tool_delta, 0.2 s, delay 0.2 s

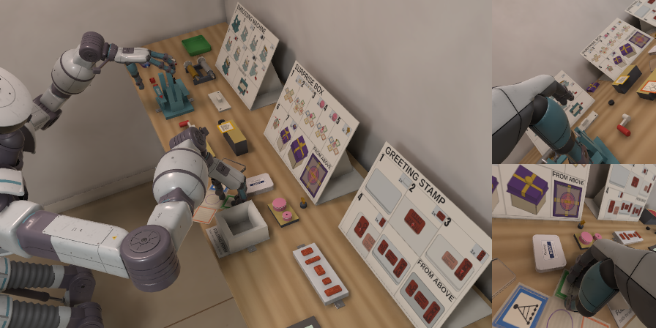R -190 1138 1198, -9 99 13, 91 14 -38, 25, tips 20 28 153, 33 73 154, 9 73 153. L -462 966 1706, 39 91 15, -92 40 -1, 119, tips 21 14 152, 32 -129 154, 7 -130 154. Camera 2011, -8 64 76, 99 12 0

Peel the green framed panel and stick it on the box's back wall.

R500499500502499500504t500500500i501503501m501505503 L501497499500500500496t500496501i502508501m501505500
